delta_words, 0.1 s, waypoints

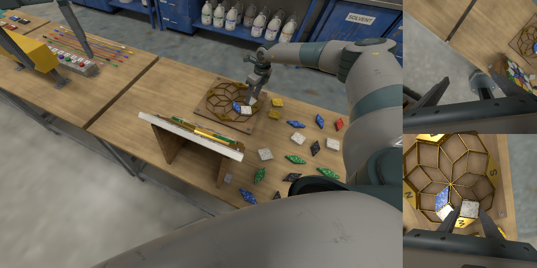R 270 677 667, 0 100 0, 76 0 65, 60. L -357 264 400, 0 100 0, 94 0 34, 128. Base. Head -20 57. Camera 734, 0 84 54, 100 0 0

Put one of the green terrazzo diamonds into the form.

R right 16 up 19 near 25 tipaway 0 close 7 L right 0 tipaway 0 B500501500 E500500
